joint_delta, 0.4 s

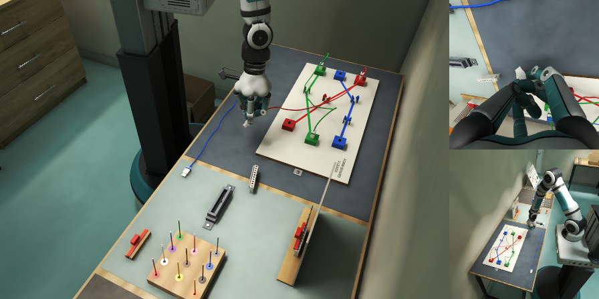R joints 40 39 127 -62 10 -3, 364 -309 879, 2 -23 -97, 91 40 -7, 20, tips 0 29 98, 15 -2 146, 6 -11 116, -5 -12 115, -11 -1 143. Torso joints 790. Base. Camera 511 -1080 1582, -19 65 -73, 96 28 -1

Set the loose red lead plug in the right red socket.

R542437565548319557505t500500502i483502490m485497484r515498483l516501490 B500500500
